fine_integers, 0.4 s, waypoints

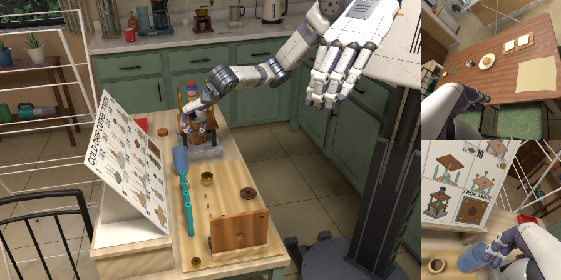R 446 -473 226, 1 0 -100, 45 -89 0, 24, tips 15 27 124, 24 66 125, 6 67 126, -10 41 66, -22 39 59. L 539 57 562, 0 0 -100, -100 0 0, 96, tips 15 12 123, 21 -106 124, 4 -106 125, -13 -107 122, -28 -104 102. Base. Camera 999 305 773, -53 -67 -52, -76 64 -5
44647,-47342,22589,-30551,-7262,-155,2413,1511,2712,12399,2386,6592,12523,623,6659,12551,-984,4060,6558,-2152,3929,5931,53912,5693,56208,-22212,22202,-8,9600,1507,1198,12309,2108,-10565,12424,399,-10619,12530,-1253,-10688,12155,-2813,-10439,10221,0,0,0

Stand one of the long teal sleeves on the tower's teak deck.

54839,-41741,16188,-30330,-8144,-11,2387,1522,2687,12404,2384,6586,12525,621,6678,12558,-1008,3998,6623,-2150,3938,5882,53917,5698,56201,-22216,22212,-16,9600,1507,1197,12309,2108,-10565,12424,399,-10619,12530,-1252,-10688,12155,-2813,-10439,10221,4,-3,1
